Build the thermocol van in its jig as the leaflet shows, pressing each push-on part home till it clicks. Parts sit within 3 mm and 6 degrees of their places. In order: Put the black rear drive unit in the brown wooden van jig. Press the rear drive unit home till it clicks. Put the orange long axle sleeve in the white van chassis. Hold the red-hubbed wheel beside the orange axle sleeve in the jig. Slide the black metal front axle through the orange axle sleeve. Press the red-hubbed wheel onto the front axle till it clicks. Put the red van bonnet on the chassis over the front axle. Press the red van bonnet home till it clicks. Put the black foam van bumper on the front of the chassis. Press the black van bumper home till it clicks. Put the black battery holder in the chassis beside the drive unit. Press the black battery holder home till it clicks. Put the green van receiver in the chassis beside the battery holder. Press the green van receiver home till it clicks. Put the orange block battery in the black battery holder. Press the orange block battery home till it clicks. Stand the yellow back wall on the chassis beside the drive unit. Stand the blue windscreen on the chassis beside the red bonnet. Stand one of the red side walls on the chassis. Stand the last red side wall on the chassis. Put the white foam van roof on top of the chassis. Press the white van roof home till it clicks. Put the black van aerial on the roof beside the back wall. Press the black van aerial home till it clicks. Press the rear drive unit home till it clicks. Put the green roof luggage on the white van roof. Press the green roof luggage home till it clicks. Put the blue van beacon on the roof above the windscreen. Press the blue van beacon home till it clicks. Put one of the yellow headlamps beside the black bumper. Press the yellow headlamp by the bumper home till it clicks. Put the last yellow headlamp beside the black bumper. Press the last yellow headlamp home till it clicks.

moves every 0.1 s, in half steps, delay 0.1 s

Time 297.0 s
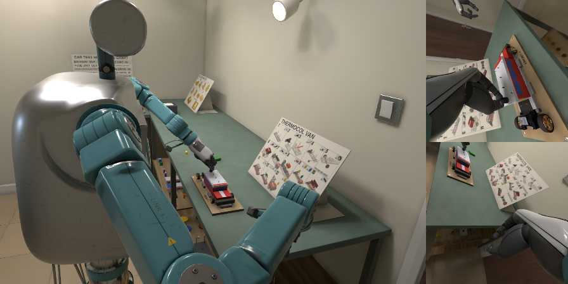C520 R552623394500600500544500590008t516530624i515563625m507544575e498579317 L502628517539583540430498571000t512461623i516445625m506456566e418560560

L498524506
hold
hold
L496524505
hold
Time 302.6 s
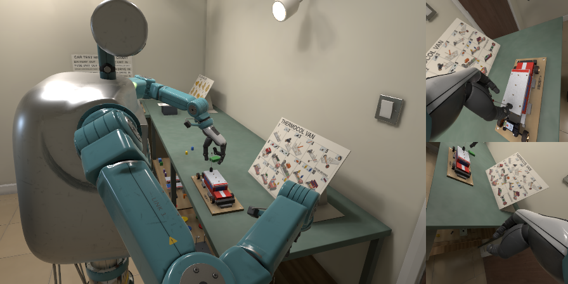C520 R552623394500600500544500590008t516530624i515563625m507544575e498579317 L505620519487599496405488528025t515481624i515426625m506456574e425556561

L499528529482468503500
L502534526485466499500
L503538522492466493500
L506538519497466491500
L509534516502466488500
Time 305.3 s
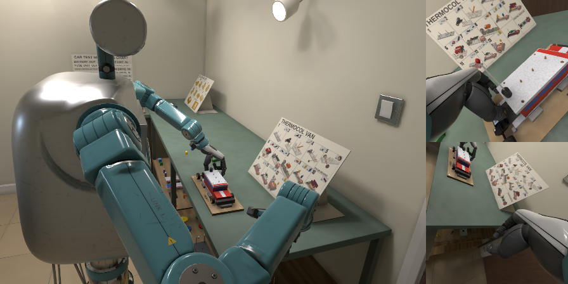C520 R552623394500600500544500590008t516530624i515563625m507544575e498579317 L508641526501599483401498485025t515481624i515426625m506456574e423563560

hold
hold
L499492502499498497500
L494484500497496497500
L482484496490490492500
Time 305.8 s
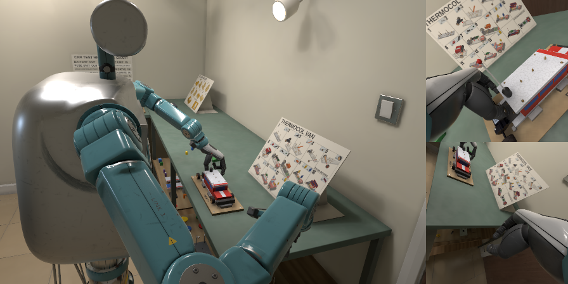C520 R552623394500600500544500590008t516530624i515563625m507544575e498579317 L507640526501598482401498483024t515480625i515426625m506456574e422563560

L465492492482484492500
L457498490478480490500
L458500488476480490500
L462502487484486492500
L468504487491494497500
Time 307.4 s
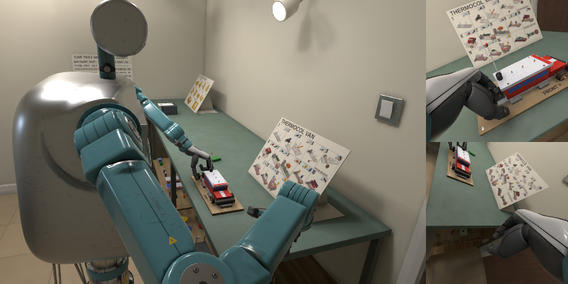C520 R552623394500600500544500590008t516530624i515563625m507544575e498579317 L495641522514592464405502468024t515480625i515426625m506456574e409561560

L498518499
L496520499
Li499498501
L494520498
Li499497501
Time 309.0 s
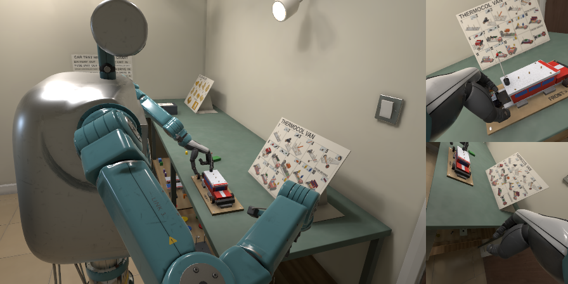C520 R552623394500600500544500590008t516530624i515563625m507544575e498579317 L495633527517594469411501454033t515485624i514419626m506456574e406557560

L509492541507466504500
L510494539507464504500
L508496539506464506500
L508496539506464506500
L510496539506466506500
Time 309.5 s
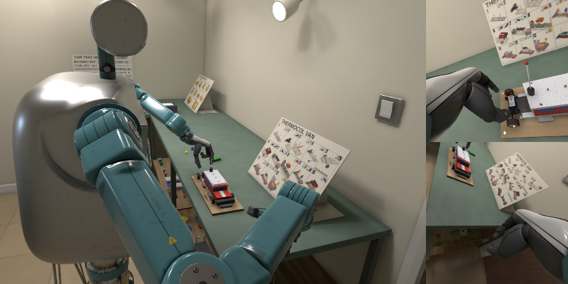C520 R552623394500600500544500590008t516530624i515563625m507544575e498579317 L497632537520596479428500430032t515486624i515421626m506456574e409559560

L508498540506466506500
L508500540506464508500
L509500541506464508500
L509500541504466508500
L509500541504466508500
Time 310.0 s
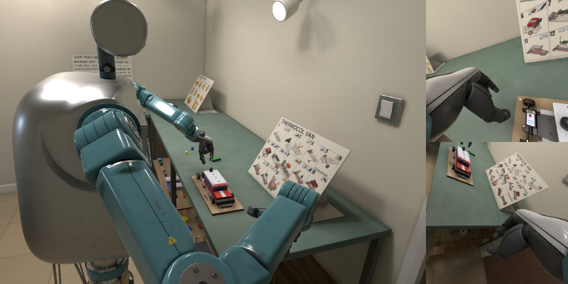C520 R552623394500600500544500590008t516530624i515563625m507544575e498579317 L499632549519598490454500411032t515485624i515421626m506456574e416562560

L509502541504464508500e539510498
L510502539504464508500
L510500539504466508500
L509502541502466507500
L509502541501466509500
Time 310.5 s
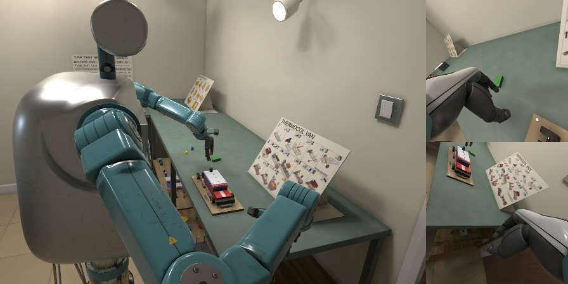C520 R552623394500600500544500590008t516530624i515563625m507544575e498579317 L502632560514599498486500401032t515485624i515421626m506456574e425565559

L509504541501464509500
L509504541502464507500
L511504542500466506500
L509504541499466508500
L509506541499464508500
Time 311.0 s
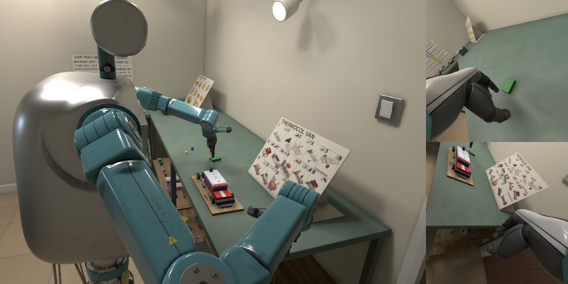C520 R552623394500600500544500590008t516530624i515563625m507544575e498579317 L504633572505600501522500402032t515485624i515421626m506456574e436569556

L509508541500464506500
L509508541498466506500
L509510543497466508500
L510512539498466506500
L507512530499474504500
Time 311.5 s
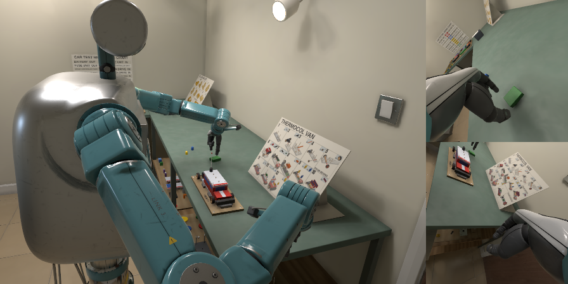C520 R552623394500600500544500590008t516530624i515563625m507544575e498579317 L507635583499600500549500413032t515485624i515421626m506456574e450572550

L504510520501482504500
L501506511501490503500
hold
hold
hold
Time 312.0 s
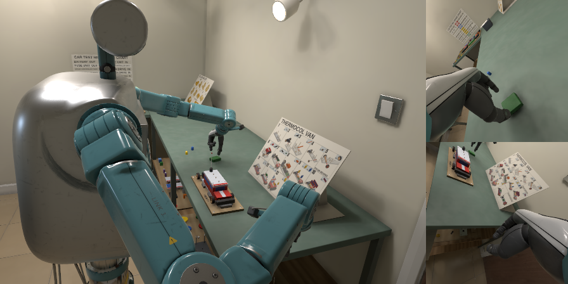C520 R552623394500600500544500590008t516530624i515563625m507544575e498579317 L507637586497600499559501420032t515485624i515421626m506456574e455572547

hold
L502514501501502496500e497498503
L503530499502502494500
L502538501500502494500
L502542501
L500534500
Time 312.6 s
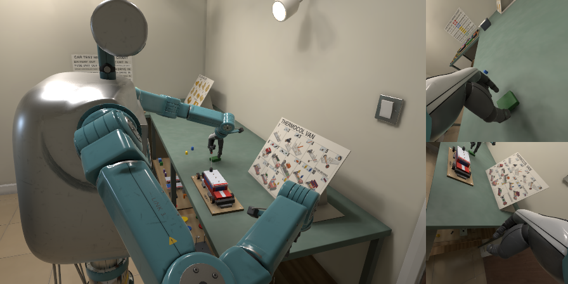C520 R552623394500600500544500590008t516530624i515563625m507544575e498579317 L508644586501600500558499419032t515485624i515421626m506456574e455575546

L501522498
L500510500
L500504500
hold
hold
Lt500495500i500507500
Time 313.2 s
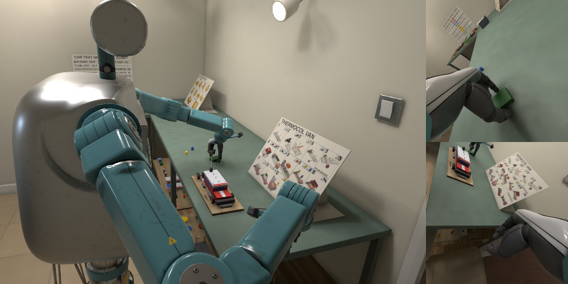C520 R552623394500600500544500590008t516530624i515563625m507544575e498579317 L508647586501600500558499419032t515485624i515422626m506456574e456576545

L500502500500500500500t500489500i500512500
Lt500489500i500513500
Lt500489500i501514499
Lt500499500i501505499
Lt501498499i502508498m500500499
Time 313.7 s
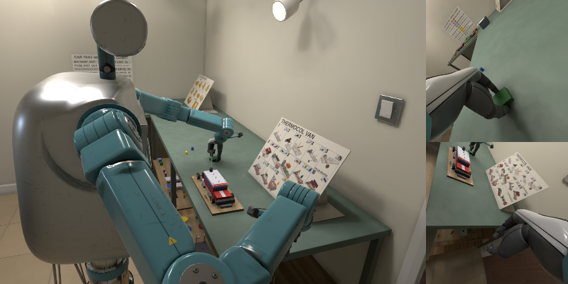C520 R552623394500600500544500590008t516530624i515563625m507544575e498579317 L508647586501600500558500419019t515477625i515430626m507456574e456576545

Lt501494498i502511497m500500497
Lt501490497i502512497
L503494499i501510498m500500497
L503476499t501489498i501510498m500500497
L507450498500510500500m500500497
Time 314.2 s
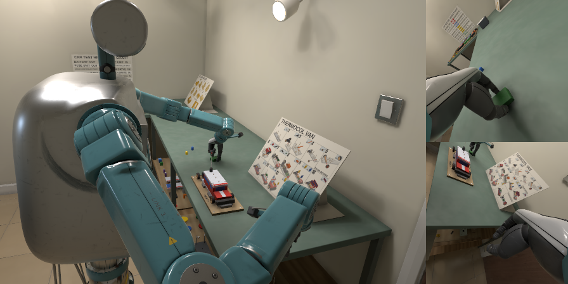C520 R552623394500600500544500590008t516530624i515563625m507544575e498579317 L508645586501600500558499419016t515476624i515434625m507456570e455575546

L520428492500524500500m500500497
L535422482500534500500m500500497
L551428473499536502500
L565438465499536502500m500500497
L572448461500538500500t500491498i501510497m500500497e533474490
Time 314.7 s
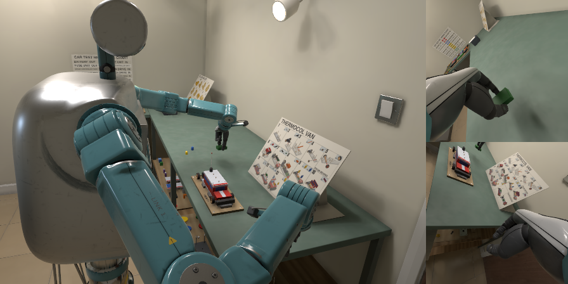C520 R552623394500600500544500590008t516530624i515563625m507544575e498579317 L519626580500600500533500405014t516474624i515435625m507456566e455568549

L575456460500538500500
L578460456500536500500
L577464452500536500500t501491498i501509498m500499499
L577468448498536499500
L572472444498536499500
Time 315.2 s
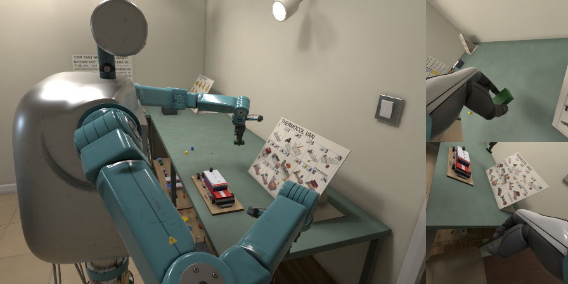C520 R552623394500600500544500590008t516530624i515563625m507544575e498579317 L539616568500600500499500400014t515474624i515436625m507455563e465563543

L567474438501538498500
L557476430501538498500
L542478419500536500500e515488488
L514484414500536500500e498488506
L486490411500536500500e476500521
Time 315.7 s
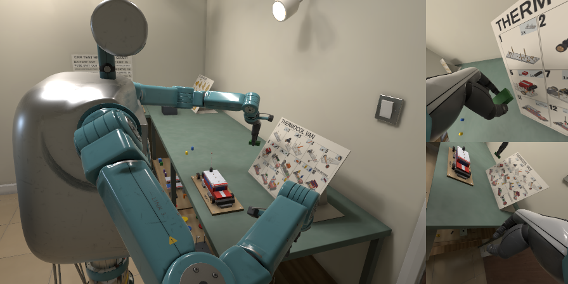C520 R552623394500600500544500590008t516530624i515563625m507544575e498579317 L551610548500600500465500406013t516474624i515436625m507455563e470560539

L458498418498536499500e459508535
L440502427498536499500e449508540
L429506434498536499500e445508539
L425510439499536502500e444506536
L422516444499538502500e442504533
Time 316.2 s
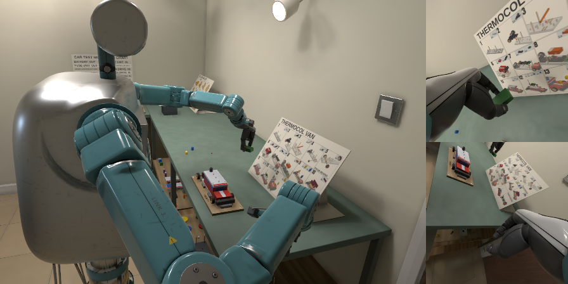C520 R552623394500600500544500590008t516530624i515563625m507544575e498579317 L536610528501600501435501424013t516474624i515436625m507455563e457562549

L420520448497538501500e442504529
L418524449497536501500e441506526
L420526450499536502500e444506523
L424536451499536502500
L432546452499536502500
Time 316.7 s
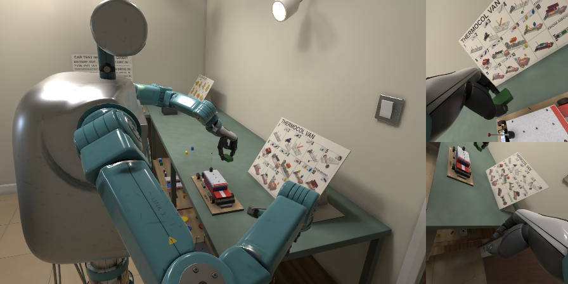C520 R552623394500600500544500590008t516530624i515563625m507544575e498579317 L515617514501600500413501450013t516474624i515436625m507455563e442564556

L446550459499532502500
L467544472497524501500
L486532485497514501500
L496514494500506500500
L501504498500502500500
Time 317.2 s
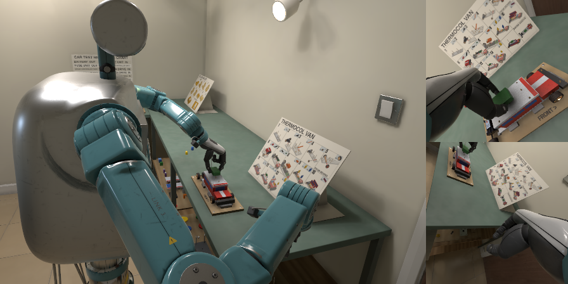C520 R552623394500600500544500590008t516530624i515563625m507544575e498579317 L507626508500600500405500468014t516474624i515435625m507455563e437567556

L500500500
hold
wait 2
L499500502499500497500
L499500504498502493500
L497502503499504491500
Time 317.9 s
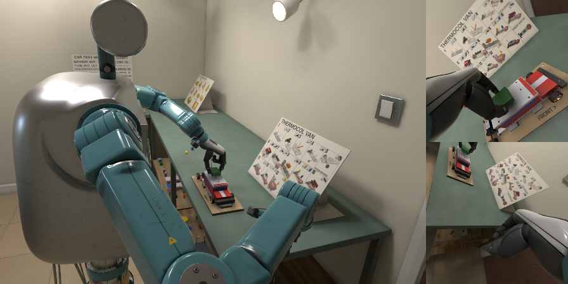C520 R552623394500600500544500590008t516530624i515563625m507544575e498579317 L507626508501600499405501468017t516476624i515433626m507455563e435567557

L499504502
L500506500
L500508500
L500508500
L500506500
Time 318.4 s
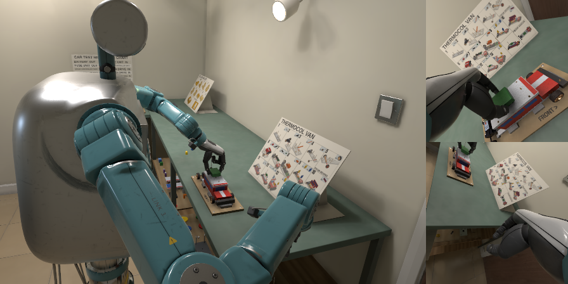C520 R552623394500600500544500590008t516530624i515563625m507544575e498579317 L507628508504600499405504470019t515478624i515432626m507455563e434568557

L500506500
L500508500
L500506500
hold
hold
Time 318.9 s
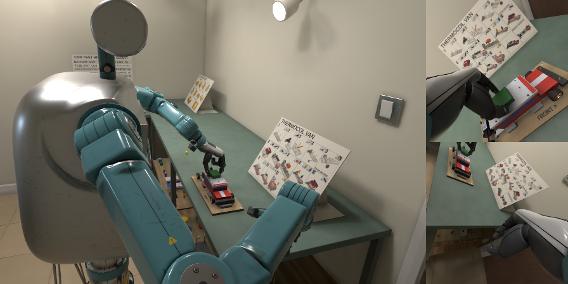C520 R552623394500600500544500590008t516530624i515563625m507544575e498579317 L507629508504600499405504470019t516478624i515432626m507455563e434569557

L500500500t500491498i502509498
Lt500497500i501503500
Lt500501500i500499500
Lt500501500
Lt500502500i499498500
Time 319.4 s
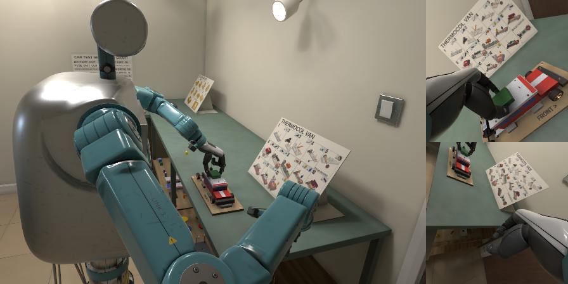C520 R552623394500600500544500590008t516530624i515563625m507544575e498579317 L507629508504600499405504470022t516479624i515430626m507455563e434569557

Lt500502500i500498500
Lt500506500i500493500m500501502
Lt500505500i501493499m500501505
Lt500502500i501495499m500502507
Lt500499500m500501507
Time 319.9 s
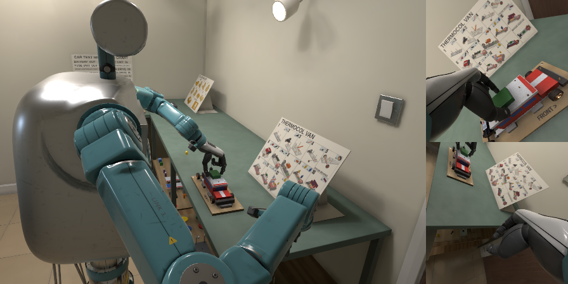C520 R552623394500600500544500590008t516530624i515563625m507544575e498579317 L507629508504600499405504470030t515484624i515423625m507456567e434569557

L500498500i500501500m499500506
L500486500i500501500
L504472501m500500503
L525464506501498504500
L543468510502496507500m500500501e540482494
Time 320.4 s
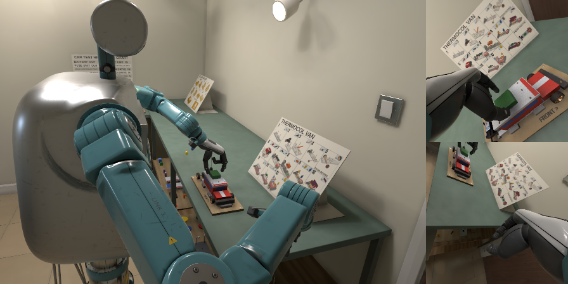C520 R552623394500600500544500590008t516530624i515563625m507544575e498579317 L509624509503600499405503469028t516483624i515424625m506457574e435567557

L537492508502496507500
L519518506
L505520504
hold
hold
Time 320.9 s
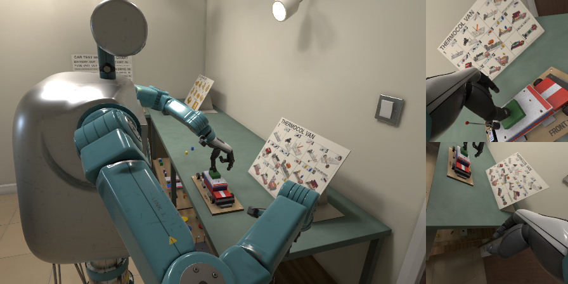C520 R552623394500600500544500590008t516530624i515563625m507544575e498579317 L514625510500600500405500467028t516483624i515424625m506457574e440567556

hold
L500504500
L498508499
L498514499
L498516499
L497518501
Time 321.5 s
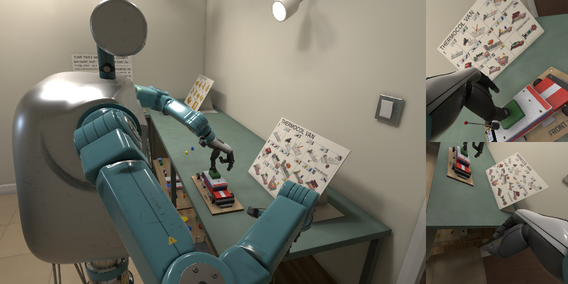C520 R552623394500600500544500590008t516530624i515563625m507544575e498579317 L514626510501600500405500468028t515483624i515424625m506457574e440567556

L497520501
hold
hold
hold
L497520501
hold
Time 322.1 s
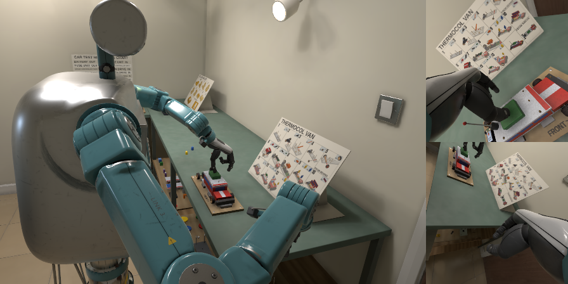C520 R552623394500600500544500590008t516530624i515563625m507544575e498579317 L514626510500600499405500468028t515483624i515424625m506457574e440567555

hold
L503484511503496499500t501498500i500502500
L506466527503492499500t501496500i500504500
L517464556501488496500t500495500i500504500
L525476582501482498500i500504500
L530482599500478500500t500496500i500504500
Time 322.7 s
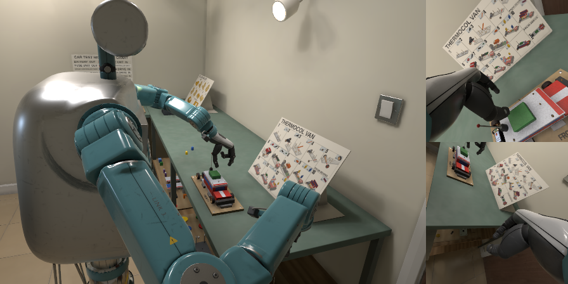C520 R552623394500600500544500590008t516530624i515563625m507544575e498579317 L516621518500600500408500461022t515479624i515427625m506457574e438564557

L531488603500478500500t500497500i500504500
L527494602501480498500i500502500
L520496604501480498500t500494499i500506499m500500497e490486505
L513498606500478500500t500501500i499500500m500499500e492486504
L507500606502478501500t500497499i500504499m500500499e491492503
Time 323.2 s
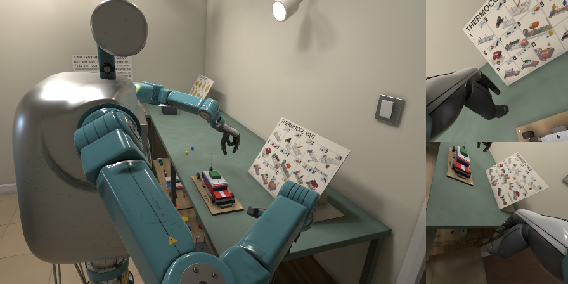C520 R552623394500600500544500590008t516530624i515563625m507544575e498579317 L524618546500600499417500444014t516474624i516433625m506457573e434560559

L495502604503478499500t500501501i500499501m500500502e486494504
L482504604501478498500t500498500i500503500m500500501
L469506599500480500500t500494499i501505499m500500498
L459508596502480501500t500501500i500499500m500500501
L449510590503478499500m500500501
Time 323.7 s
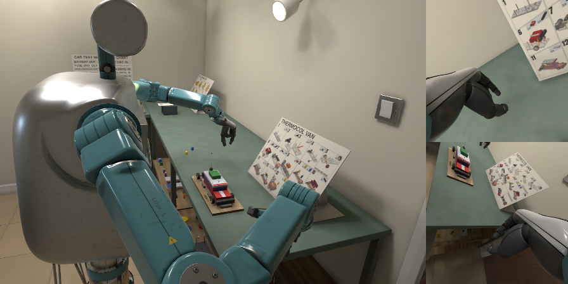C520 R552623394500600500544500590008t516530624i515563625m507544575e498579317 L520619574500600500430500429010t516471624i516436625m506456573e429559560

L440512585501478498500i499496501
L432514578500478500500
L427514575500480500500
L424516569500480500500
L421518566500478500500
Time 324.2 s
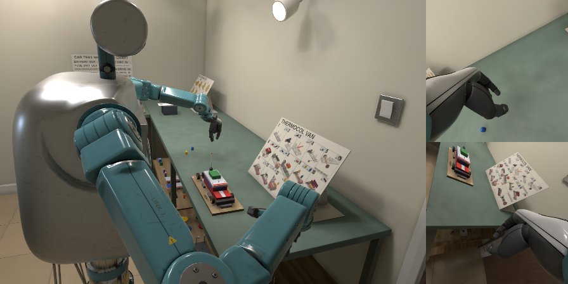C520 R552623394500600500544500590008t516530624i515563625m507544575e498579317 L502623596501600500445500416016t515475624i515432626m506456574e417557561

L420522564502478501500
L420526564502480501500
L422534563500480500500
L429538561500480500500
L448536548500482500500
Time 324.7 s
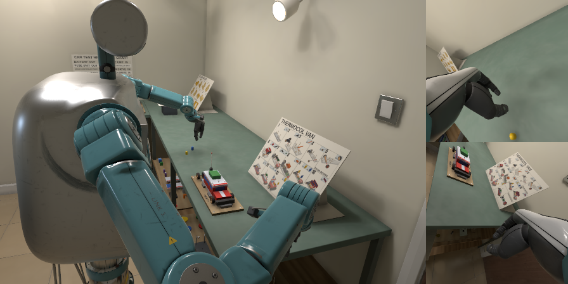C520 R552623394500600500544500590008t516530624i515563625m507544575e498579317 L481630613501600500463500407016t515475624i515432626m506456574e410556560

L470532532502488501500
L487520515502494501500
L496506505
hold
hold
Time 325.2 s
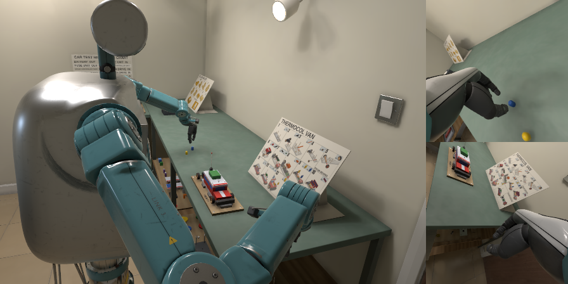C520 R552623394500600500544500590008t516530624i515563625m507544575e498579317 L476635619500600501470501405016t515475624i515432626m506456574e411558560

hold
L504520499498500499500
L507540498
L505548497e525514500
L503544499500502500500
L499532502
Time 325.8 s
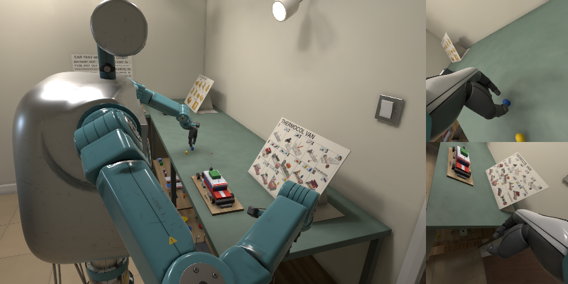C520 R552623394500600500544500590008t516530624i515563625m507544575e498579317 L477643619501600500470500405016t515475624i515432626m506456574e415561560

L498524499
L500512500
hold
hold
Lt500495500i500505500
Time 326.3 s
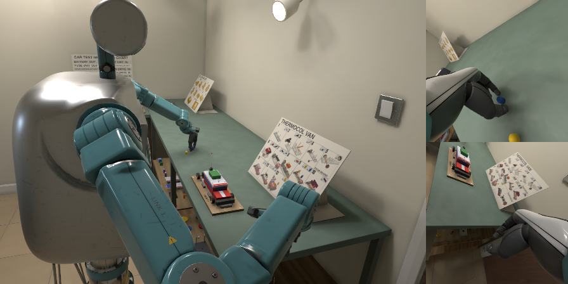C520 R552623394500600500544500590008t516530624i515563625m507544575e498579317 L477647619501600500469500405015t515475624i515432625m506456574e417562560

hold
Li500505500
Lt500496500i501507500
Lt500497500i501506500
Lt500497500i501507499
Lt500496500i501508499
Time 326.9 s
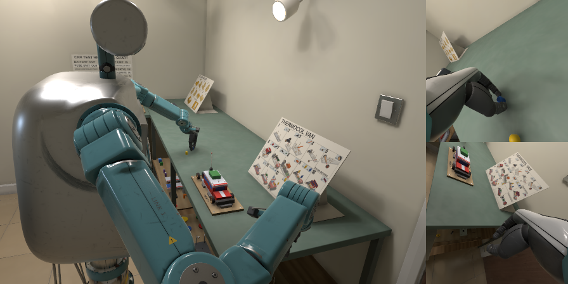C520 R552623394500600500544500590008t516530624i515563625m507544575e498579317 L477647619501600500469501405005t516468624i516439626m506456574e417562560

hold
Lt500498499i500504499
Lt500495498i501507497m500500498
Lt500492497i501510496m500500497
Li501509497
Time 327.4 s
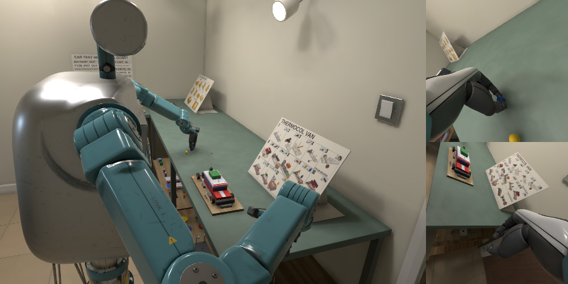C520 R552623394500600500544500590008t516530624i515563625m507544575e498579317 L477647619501600500469500405003t515467624i516442625m506456573e417562560

L501492498t501491498m500500497
L501476498m500500497
L508448496500506500500m500500497
L520422485500518500500m500500497
L537412470500526500500
